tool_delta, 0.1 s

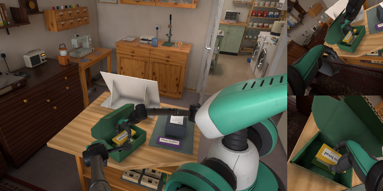R -83 713 803, 0 100 0, -78 0 63, 53, tips 15 13 124, 24 81 125, 6 80 125, -10 42 56, -22 41 51. L -141 621 551, 3 98 18, 30 17 -94, 30, tips 14 -24 124, 24 -69 125, 6 -69 125, -10 -40 66, -21 -39 60. Base. Camera 791, 2 49 87, 100 -3 0

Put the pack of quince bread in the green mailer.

R501501527500500501485t501521497i499490499m500488497r500500500l500500500 L500500500500500500501t500500500m500500499r500500499l500500500 B500500500
